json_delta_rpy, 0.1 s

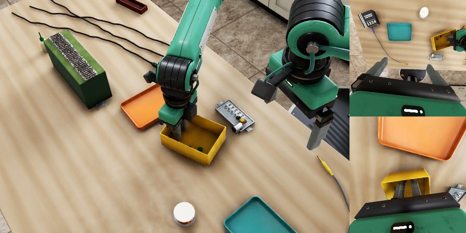R 762 -36 19, 3 2 -100, -86 -51 -4, 18. L 667 234 308, 0 0 -100, 0 -100 0, 110. Camera 1021 541 886, -25 -57 -79, -88 47 -7

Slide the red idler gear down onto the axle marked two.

{"right": {"position": {"x": 2.4, "y": -0.3, "z": 2.0}, "rotation": {"roll": 0.0, "pitch": 0.3, "yaw": 0.0}}}
